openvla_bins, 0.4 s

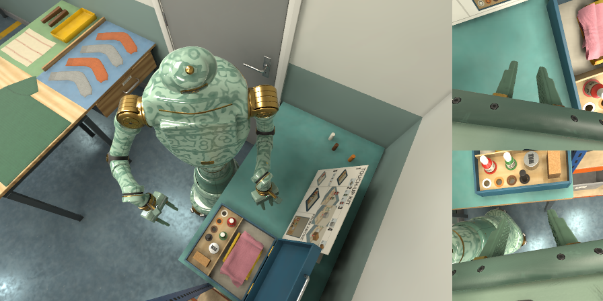R -235 279 1071, 53 56 64, -43 82 -37, 60. L 191 253 1171, 21 69 69, -89 42 -14, 31. Base. Camera 1288, -6 -44 -90

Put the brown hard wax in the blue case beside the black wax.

128 128 128 128 128 128 140 188 98 139 125 105 79 72 128 128 128
